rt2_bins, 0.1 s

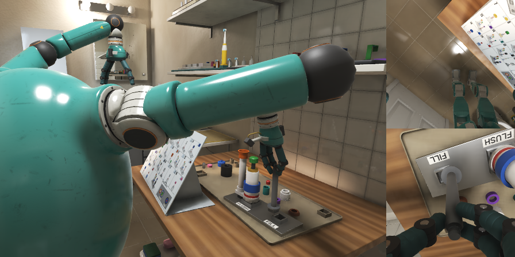R 374 -485 186, 15 -21 -96, 78 63 -1, 8, tips 0 -12 145, 12 13 146, -12 12 146. L 492 193 442, 0 0 -100, 0 -100 0, 126, tips 0 75 145, 12 -74 147, -12 -74 147. Base. Camera -388 -502 463, 91 35 -21, 36 -93 1

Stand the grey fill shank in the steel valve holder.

0 127 122 127 130 128 128 255 128 128 128 128 128 128 128 128 128 128 128 128 128 128 128 0 128 128 128 128 128 128 128 128 128 128 128 128
